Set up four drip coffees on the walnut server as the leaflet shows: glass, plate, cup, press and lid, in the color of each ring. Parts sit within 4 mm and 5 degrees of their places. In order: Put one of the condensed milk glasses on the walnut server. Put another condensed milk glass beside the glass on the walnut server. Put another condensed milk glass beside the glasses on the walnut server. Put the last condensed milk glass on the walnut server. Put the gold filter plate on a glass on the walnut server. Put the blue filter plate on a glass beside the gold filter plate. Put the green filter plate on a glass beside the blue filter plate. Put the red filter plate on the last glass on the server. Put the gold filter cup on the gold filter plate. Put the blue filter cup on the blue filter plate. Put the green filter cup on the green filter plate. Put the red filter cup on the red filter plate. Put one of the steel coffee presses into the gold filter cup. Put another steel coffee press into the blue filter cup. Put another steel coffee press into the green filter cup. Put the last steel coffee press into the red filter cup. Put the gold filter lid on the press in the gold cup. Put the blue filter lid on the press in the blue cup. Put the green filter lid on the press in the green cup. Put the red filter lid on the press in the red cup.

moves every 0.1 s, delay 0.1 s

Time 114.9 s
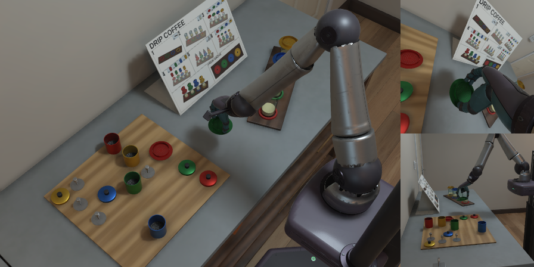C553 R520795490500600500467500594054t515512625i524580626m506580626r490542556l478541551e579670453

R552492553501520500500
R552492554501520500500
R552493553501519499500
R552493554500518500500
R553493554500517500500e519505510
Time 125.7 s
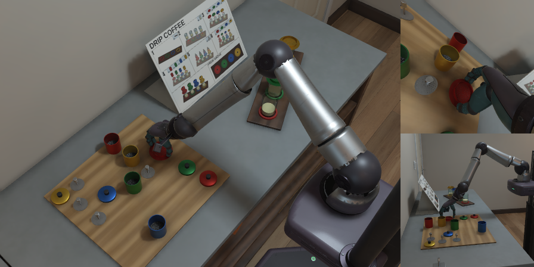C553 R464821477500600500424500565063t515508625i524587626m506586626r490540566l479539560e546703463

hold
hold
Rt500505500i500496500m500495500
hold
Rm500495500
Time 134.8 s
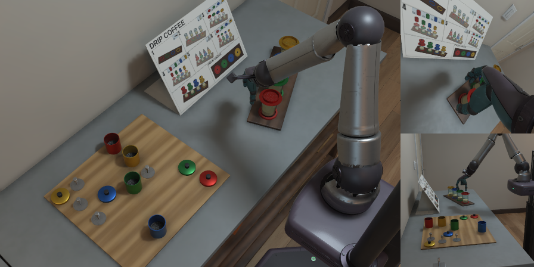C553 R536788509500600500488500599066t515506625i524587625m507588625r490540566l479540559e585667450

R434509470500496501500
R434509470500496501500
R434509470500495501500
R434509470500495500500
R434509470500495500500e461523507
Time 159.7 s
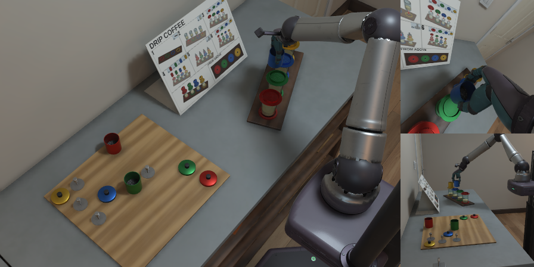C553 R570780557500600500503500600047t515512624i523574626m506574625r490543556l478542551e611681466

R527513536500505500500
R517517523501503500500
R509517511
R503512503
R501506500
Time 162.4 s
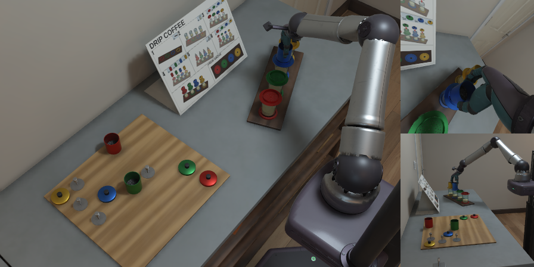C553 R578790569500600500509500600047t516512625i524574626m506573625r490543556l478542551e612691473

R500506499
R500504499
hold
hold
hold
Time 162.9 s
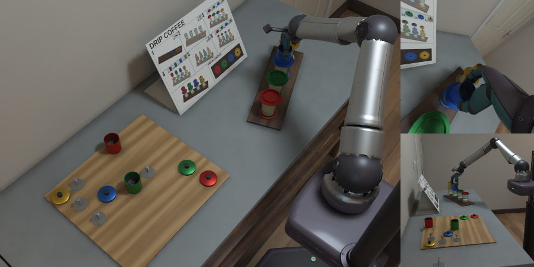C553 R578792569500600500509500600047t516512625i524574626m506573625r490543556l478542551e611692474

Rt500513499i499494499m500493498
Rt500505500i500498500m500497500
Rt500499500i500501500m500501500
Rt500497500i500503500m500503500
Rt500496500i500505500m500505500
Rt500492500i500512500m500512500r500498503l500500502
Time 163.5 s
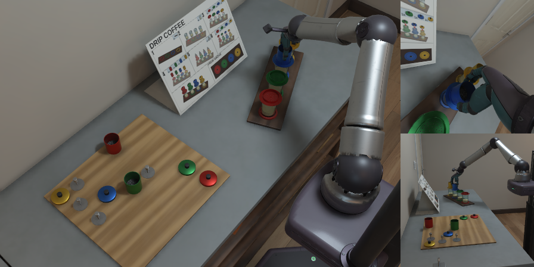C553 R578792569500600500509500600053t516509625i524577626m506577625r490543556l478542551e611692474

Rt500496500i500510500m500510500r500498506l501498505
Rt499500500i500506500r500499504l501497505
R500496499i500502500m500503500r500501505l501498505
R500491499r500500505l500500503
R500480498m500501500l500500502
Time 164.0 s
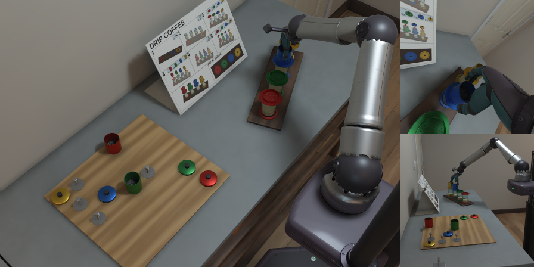C553 R578791569500600500509500600066t515506625i524587626m506587625r490541563l478539558e611691474

R500469498l500500502
R494463492500499500500
R485463484500498500500l501500501
R471471472500496500500e496477482
R460481461500493500500e490476481
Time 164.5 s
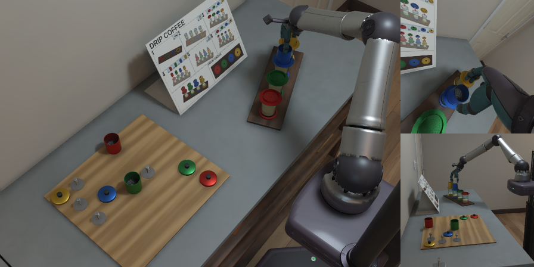C553 R574779565500600500507500600066t515506625i524587626m506587625r490541566l479539559e611684468

R453492454500491500500e485477482
R449499450500490500500e480478483
R448505449499489500500
R448508449499488500500
R448509449499487500500
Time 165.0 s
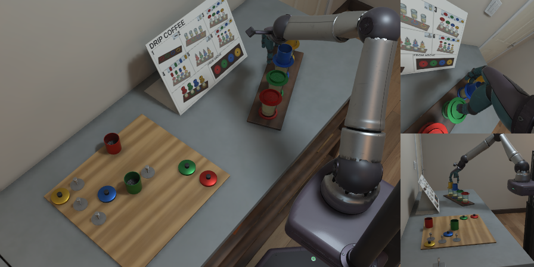C553 R554778547500600500493500600066t515506625i524587626m506587625r490541566l479539559e604675462

R448510449500486500500e478490490
R448510449500486500500
R448510449500485500500
R449510449500484500500
R448510449500484501500e478497496
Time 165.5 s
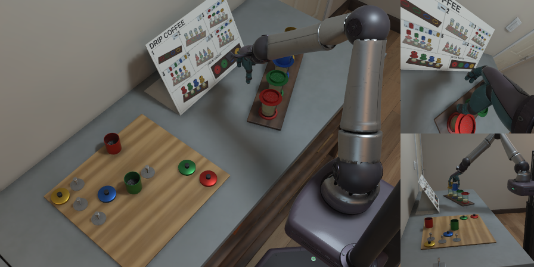C553 R533782526500600500473500596066t515506625i524587626m506587625r490541566l479539559e594672458

R448510449500484501500
R448510450499484500500
R449511450499483500500
R449511450500483500500e477506502
R449510449500483500500e476508503
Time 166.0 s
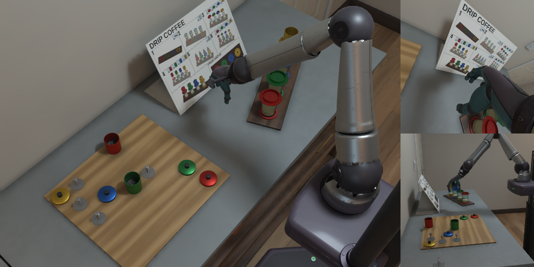C553 R512787506500600500452500588066t515506625i524587626m506587625r490541566l479539559e584672457

R449510449500483501500e475510504
R449510449500483501500e473511504
R449510450500484500500e471512504
R448510450500484500500
R448510450500484500500
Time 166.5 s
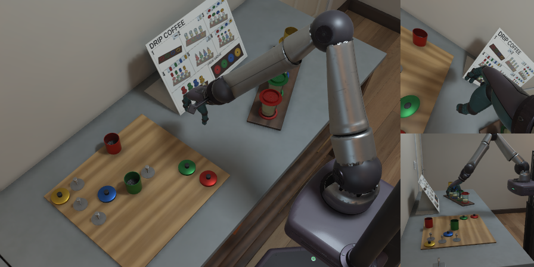C553 R493791488500600500435500576066t515506625i524587626m506587625r490541566l479539559e576675458

R449510450500484501500
R449510450500485501500
R449510450500486501500e464521500
R449510450500487500500
R449510450500487500500
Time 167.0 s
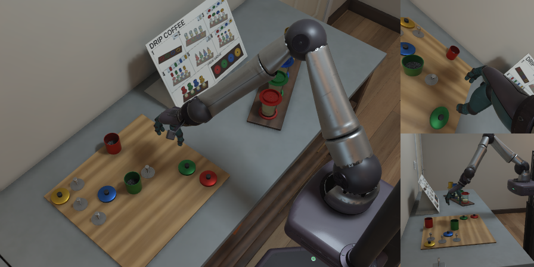C553 R472795468500600500420500560066t515506625i524587626m506587625r490541566l479539559e562682458

R449511450500488500500
R451512452500489501500
R454512455500491501500e463527491
R461513461500493501500
R468512468500494500500
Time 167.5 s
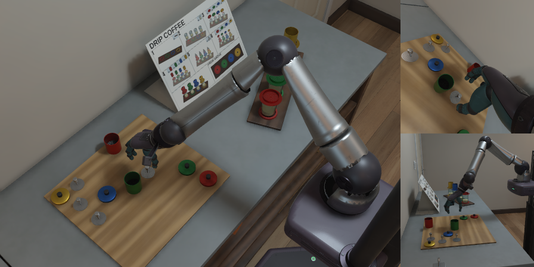C553 R450801447500600500411500547066t515506625i524587626m506587625r490541566l479539559e544694454

R477512476
R485510484
R492507491500499501500
R497504496
hold
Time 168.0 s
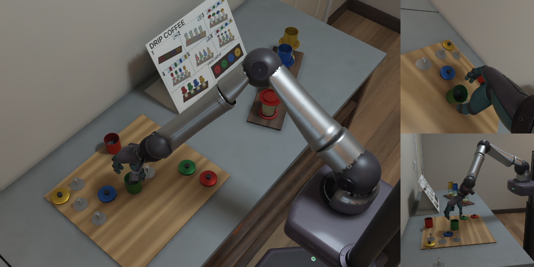C553 R444805440500600500410500543066t515506625i524587626m506587625r490541566l479539559e537699451

hold
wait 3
R502499501
R503499502
hold
hold
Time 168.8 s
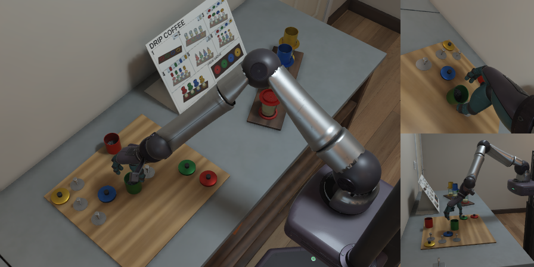C553 R444805440500600500410500543066t515506625i524587626m506587625r490541566l479539559e537699451

hold
hold
R502504500
R502510500
R502519500
R502524500
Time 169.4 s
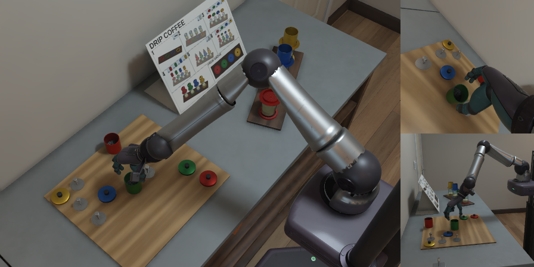C553 R444806441500600500410500543066t515506625i524587626m506587625r490541566l479539559e537699452

R502523500
R502517500
R502509500
R501504500
hold
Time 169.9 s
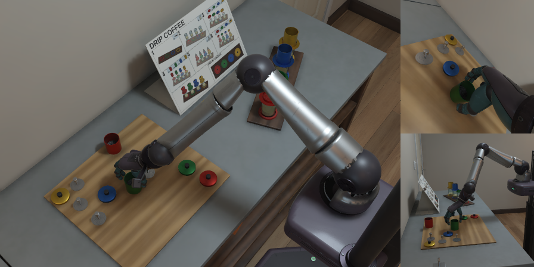C553 R444815441500600500410500543066t515506625i524587626m506587625r490541566l479539559e534704451

hold
hold
R502500500t500504500i500497500m500495500
hold
Ri500497500m500495500
Rt500503500i500497500m500495500
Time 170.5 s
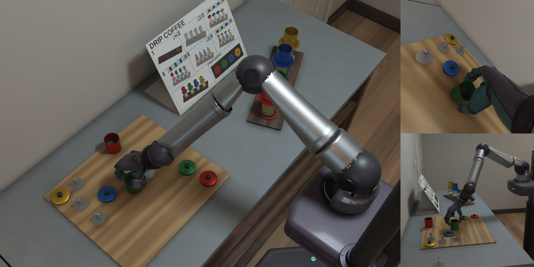C553 R444815441500600500410500543061t515509625i524585626m506584625r490541566l479539559e534704451

Rt500503500i500496500m500495500
Rt500503500i500496500m500495500
Rt500504500i500496500m500495500
Ri500495500m500495500
Rt500499500i500494500m500500499
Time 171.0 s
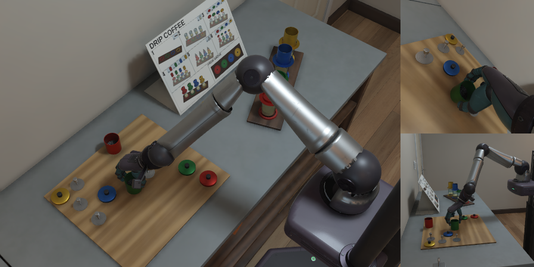C553 R444815441500600500410500543051t515513625i524580626m506577625r490541566l479539559e534704451

Ri500494500m500501500
Rt500503499i500498499m500498499
Rt501510499i499497499m500495499r500500499l500500499
Rt501516498i499495499m500492498r500500497l500500497
Rt501516498i499493499
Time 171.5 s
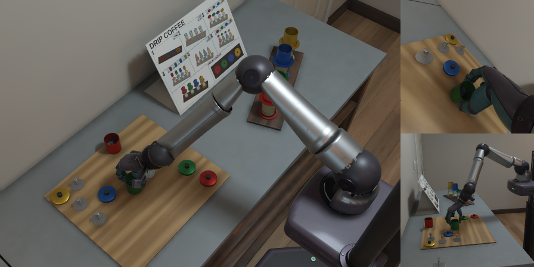C553 R444815441500600500410500543048t515512624i524576625m506576625r490541565l479539559e534704451

R501496500t501516498i499492499m500492499r500500497l501501497
R501491500r500500497l501501498e503499503
R502481501l501501498
R505470503m500492498r500500497l500500498
R513462509500501500500
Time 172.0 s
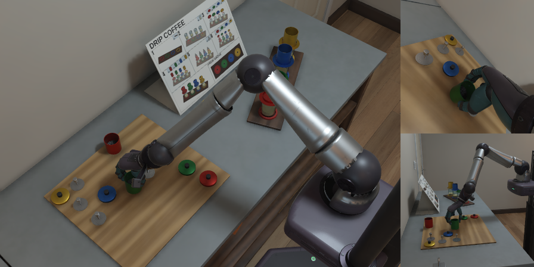C553 R444812441500600500410500543047t515514624i524576625m506575626r490541561l479540555e536702452

R525461518500503500500r500501497l500500498
R537465529500506500500
R547472537500508500500e540467511
R553478542499510499500r500501498l500501498e542470511
R556484544499512499500e542473509
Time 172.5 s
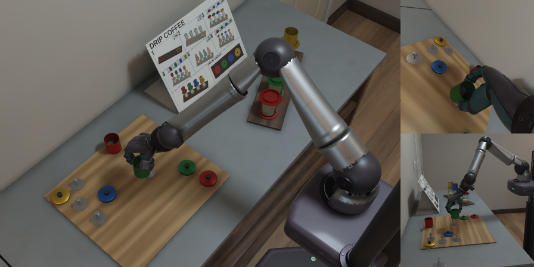C553 R456798450499600500413499549047t515514624i524576625m506575625r490541557l478541552e550688455

R557487545500513499500e540475506
R557489545500514500500e539477504
R557490545500515500500e538479502
R557491545500515500500e536481501
R557491545500516500500
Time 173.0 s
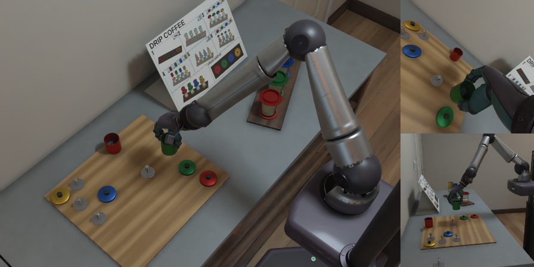C553 R478793469500600500424500565047t515514624i524576625m506575625r490542556l478541551e566679457

R557491545500517500500
R558492545500517499500
R557492545500518499500
R557491545500518500500
R557491545500518500500e528490495
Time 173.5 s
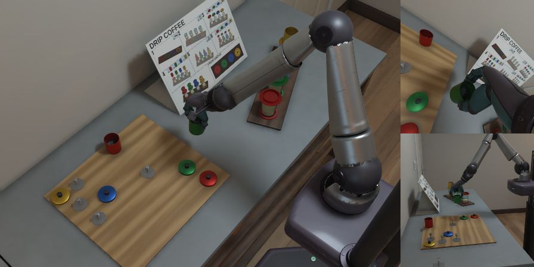C553 R500790487500600500441500581047t515514624i524576625m506575625r490542556l478541551e578672455

R557491544500518500500e527491496
R557491545500518500500e526493496
R557491545500517500500e523494496
R557491545500517500500e522495497
R557491545500517499500t500515498r500501500e521496498
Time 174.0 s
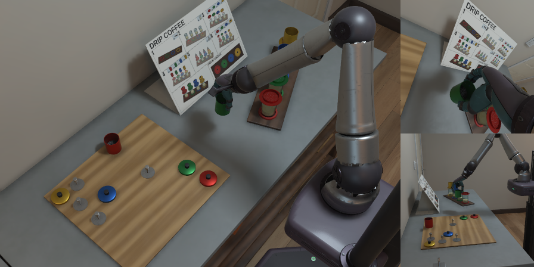C553 R520787504499600500461500592047t515514624i524576625m506575625r490542556l478541551e587669454

R557491544500517499500e521498500
R557491544500516499500e521500502
R557491545501515500500e521502503
R556492545501514500500e522504505
R557493545501513500500
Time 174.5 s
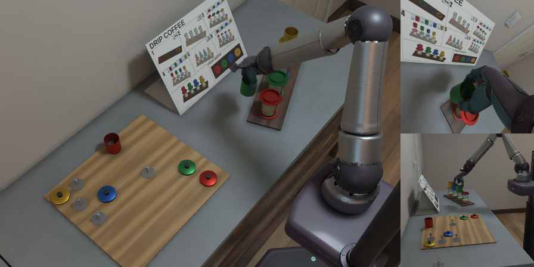C553 R545784525500600500484500599047t515514624i524576625m506575625r490543556l478541551e597669454

R555495543500512500500
R552497540500510500500
R545501534500508500500
R536506527501506500500
R525509519e511511512
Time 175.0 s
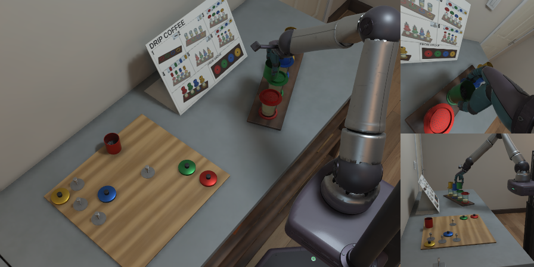C553 R566783541500600500499500600047t515514624i524576625m506575625r490543556l478541551e605673458

R515511511e506510511
R507509504500501500500e503507507
Re499503504
hold
hold
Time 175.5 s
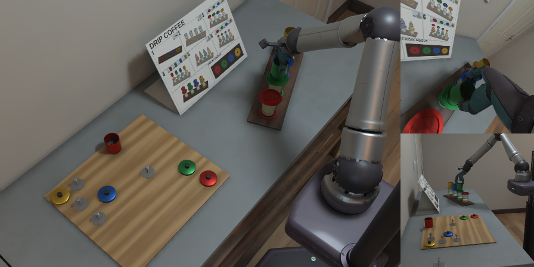C553 R571786545500600500502500600047t515514624i524576625m506575625r490543556l478541551e606675461

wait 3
R500499498
R499499498
Rm500491497
hold
R500499498
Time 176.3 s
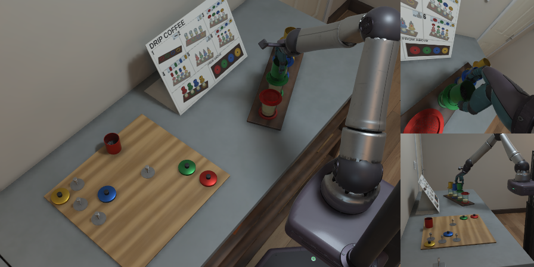C553 R570787545500600500502500600047t515514624i524575625m506575625r490543556l478541551e606675461

hold
hold
hold
R500501499
R500503499
R500505499
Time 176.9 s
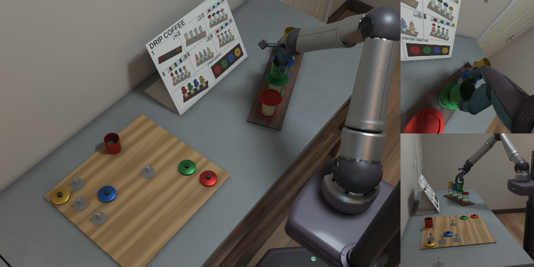C553 R570787545500600500502500600047t515513624i524575625m506575625r490543556l478541551e606675461

R500506499
R500506499
R501506499
R501506499
R501507499
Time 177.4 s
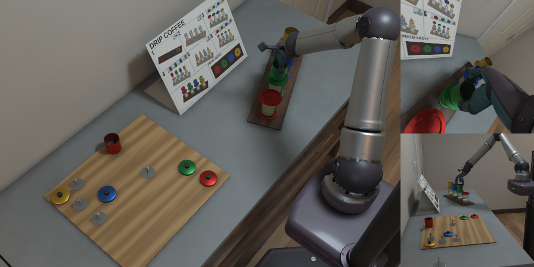C553 R570790545500600500502500600047t515513624i524575625m506575625r490543556l478541551e605676463

R500506499
R500505499
R500503499
hold
hold
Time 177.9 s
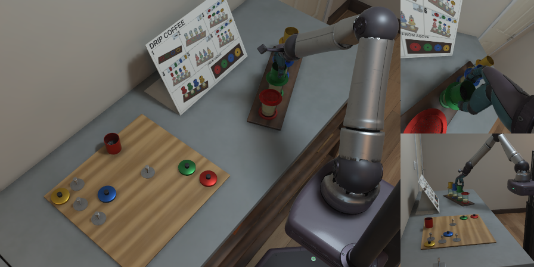C553 R570792545500600500502500600047t515513624i524575625m506575625r490543556l478541551e604677464

hold
Rt500508500i500497500m500496499
Rt500501500i500500501m500499500
R501498499t500498500i500502500m500502500
Rt500496500i500504500m500504500
Rt500492500i500511499m500511500r500499502l500499501
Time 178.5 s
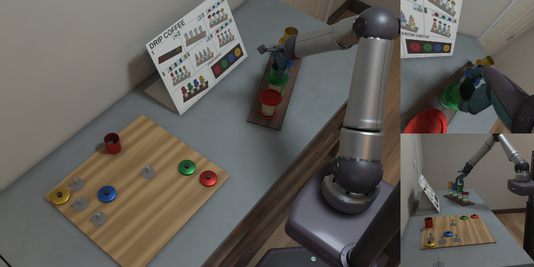C553 R570792545500600500502500600050t515511624i524577626m506576625r490543556l478541551e604677464

Rt500494500m500510500r500497503l501498505
Rt500498500i500506500r500498506l500499504
Rt500501500m500502500l500499503
R500497498t500501500i500501500m500501500r500500503l500499504
R500492498r500500502l501499504
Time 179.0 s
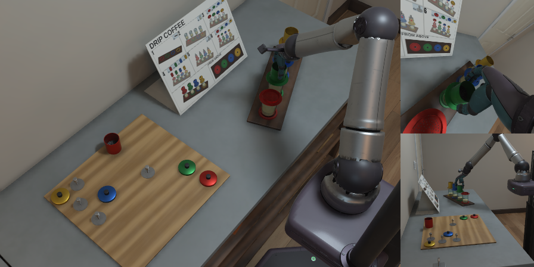C553 R570792545500600500502500600066t515506624i524587626m506586625r490540561l478540555e604677463

R500482498r500500502
R500470498r500500502
R493464496500499500500r500500502l500500501
R480464490500498500500r500500502e504487484
R464473484500496500500e495489487
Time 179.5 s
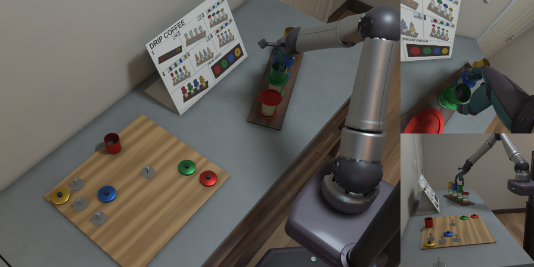C553 R570784545500600500502500600066t515506624i524588625m506587625r490540565l479539559e606674460

R450483477500494500500e486492492
R441493473500492500500e478495496
R436501471500490500500e475498500
R435507470500489500500e473502504
R435509470500488500500e472505506
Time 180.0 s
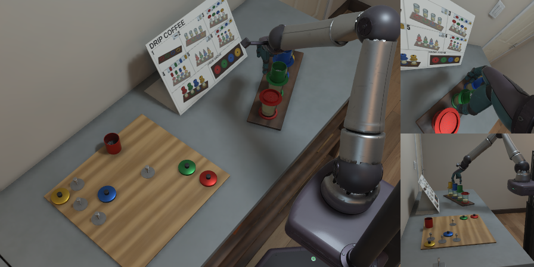C553 R548778536500600500492500600066t515506624i524588625m506587625r490540566l479539559e598671457

R435511470500488500500e472507507
R435511470500487500500e471509508
R435512470500486500500e471511509
R435512470500486500500e471513510
R435512471500485500500
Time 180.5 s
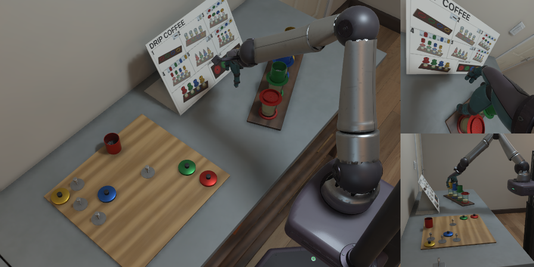C553 R524782525500600500476500597066t515506624i524588625m506587625r490540566l479539559e589673459

R435512471500485501500
R435511471500485501500
R436512470500485501500e468520510
R436511470500485500500e468522510
R436512471500485500500e467524509
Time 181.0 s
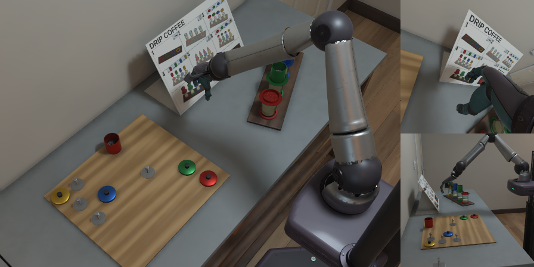C553 R495788512500600500454500589066t515506624i524588625m506587625r490540566l479539559e574682464

R435512471500485500500e465526508
R435512471500485501500e464528506
R435512471501485501500e463530504
R436511471501486501500e462532502
R436511470500486501500e461534500
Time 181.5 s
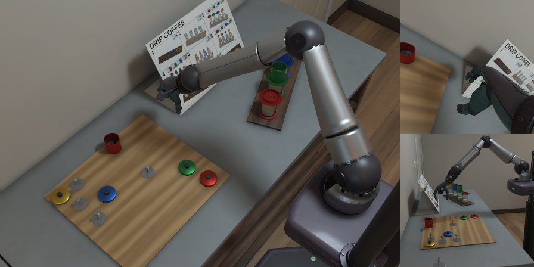C553 R469793500500600500437500577066t515506624i524588625m506587625r490540566l479539559e559693466

R436512471500487501500e460537497
R436512471500488501500e459539494
R436513471500489500500e457544491
R439513472500490500500e458544487
R443514474500491501500e459544484
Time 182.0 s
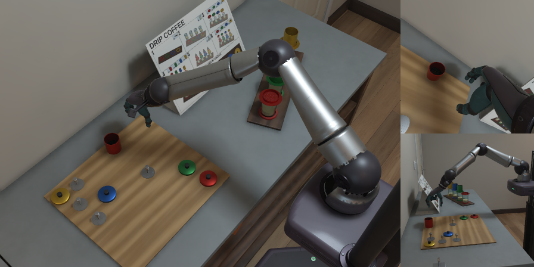C553 R442798489501600500424501565066t515506624i524588625m506587625r490540566l479539559e543709464

R451514477501493501500e464541482
R460514482501495501500
R471513486
R482511491500498501500
R490507495
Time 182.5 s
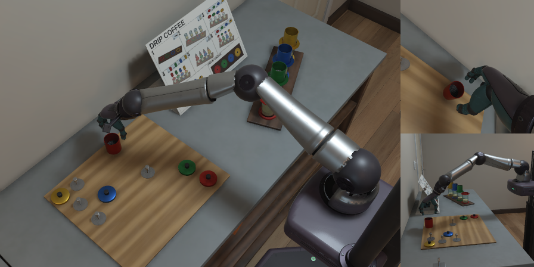C553 R425803481501600500419501559066t515506624i524588625m506587625r490540566l479539559e532721458

hold
hold
hold
R501500500
hold
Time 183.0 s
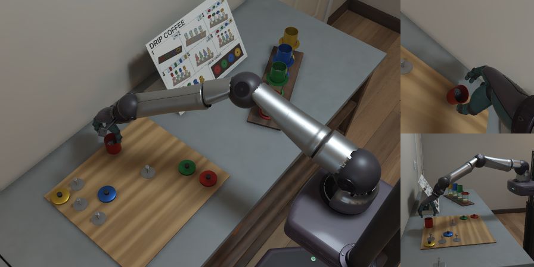C553 R422805480500600500419500558066t515506624i524588625m506587625r490540566l479539559e530724456

hold
R502499500
hold
R503503500
R503509500
R503518500
R503523500
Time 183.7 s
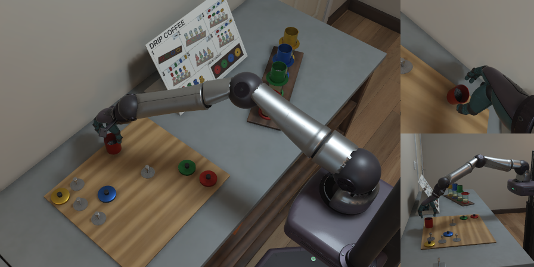C553 R422807480500600500419500558066t515506624i524588625m506587625r490540566l479539559e530725456

R502522500
R502516500
R502509500
hold
hold
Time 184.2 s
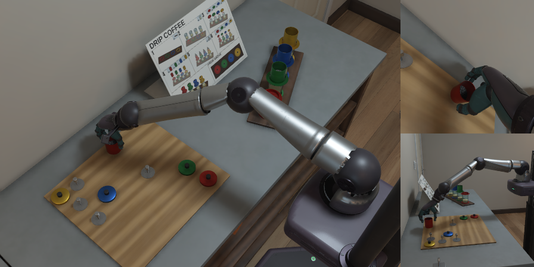C553 R423815480500600500419500558066t515506624i524588625m506587625r490540566l479539559e529729456

hold
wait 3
R503499501
hold
hold
hold
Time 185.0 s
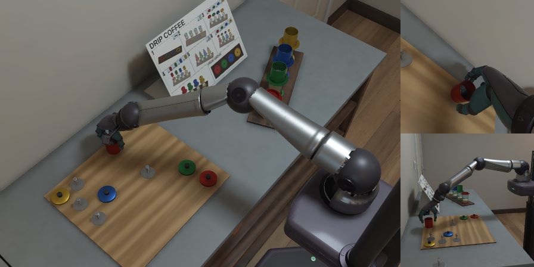C553 R423815480500600500419500558066t515506624i524588625m506587625r490540566l479539559e529729456

hold
Rt500505500i499495500m500495500
R502500500
Ri500495500m500495500
Rt500504500i500495500m500495500
Rt500504500i500495500m500495500
R501499500t500504500i500495500m500495500
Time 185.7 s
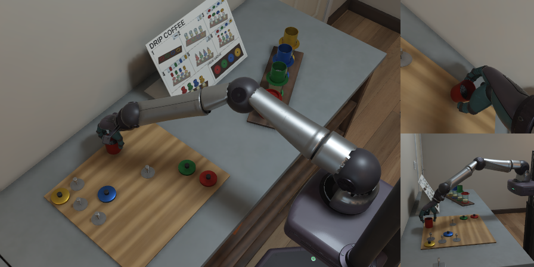C553 R423815480500600500419500558053t515512624i524580625m506580625r490540566l479539559e529729456

Rt500504500i500495500m500495500
Rt501500500i500499500m500499500
Rt501506500i500498500m500498500r500500499
Rt501512499i499496500m500496499r500500497l501500498
Rt501516498i499494499m500494498
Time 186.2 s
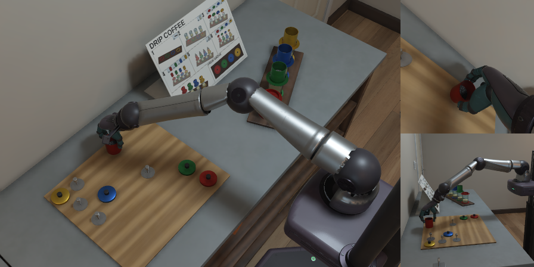C553 R423815480500600500419500558048t515514625i524578626m506577625r490540565l479539559e529729456

Rr500500497l501501497
Rt500515498i499491499m500492498r500500497
Rl501500497
R502496500r500500497l500500498
R503490500l500500498
R508481502500501500500r500500497l500500498
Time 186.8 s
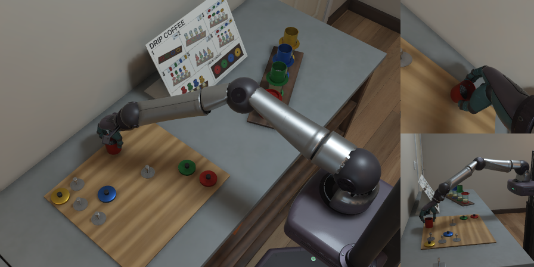C553 R423815480500600500419500558047t515515625i523577626m506576625r491540560l479539554e529728456

R519472505500502500500
R534467510500504500500r499501498l500501498e525460517
R550467514500507500500e535450519
R562472517500510500500e540446517
R569477518500512500500r500501499l500501499e541446512
